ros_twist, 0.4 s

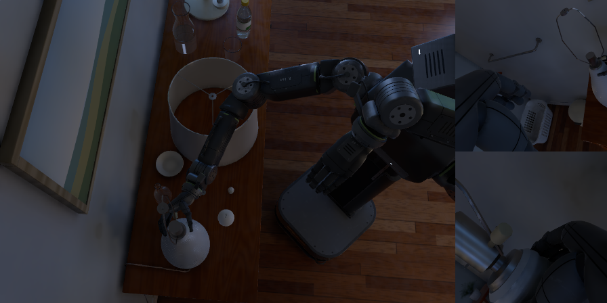R 713 -229 348, 54 84 2, 84 -54 -1, 62, tips 12 0 105, 17 73 106, 3 77 105, -10 79 102, -23 79 90. L 408 -45 761, 0 0 -100, -100 0 0, 81, tips 13 10 103, 18 -89 104, 3 -89 105, -11 -90 102, -24 -88 86. Camera 743 23 1554, -24 -27 -93, -76 65 1

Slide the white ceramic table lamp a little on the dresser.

right_twist: {linear: {x: 0.000, y: 0.018, z: -0.003}, angular: {x: -0.05, y: 0.01, z: 0.01}}
right_gripper: {position: 0.047}
right_thumb: {thumb_x: 0.003, thumb_y: 0.000, thumb_z: 0.000}
right_index: {index_x: 0.000, index_y: 0.000, index_z: 0.000}
right_middle: {middle_x: 0.000, middle_y: 0.000, middle_z: 0.000}
right_ring: {ring_x: -0.001, ring_y: -0.003, ring_z: -0.001}
right_little: {little_x: 0.000, little_y: 0.000, little_z: 0.000}
left_twist: {linear: {x: 0.000, y: -0.003, z: 0.000}, angular: {x: 0.00, y: 0.00, z: 0.00}}
left_gripper: {position: 0.081}
left_thumb: {thumb_x: 0.000, thumb_y: 0.000, thumb_z: 0.000}
left_index: {index_x: 0.000, index_y: 0.000, index_z: 0.000}
left_middle: {middle_x: 0.000, middle_y: 0.000, middle_z: 0.000}
left_ring: {ring_x: 0.000, ring_y: 0.000, ring_z: 0.000}
left_little: {little_x: 0.000, little_y: 0.000, little_z: 0.000}
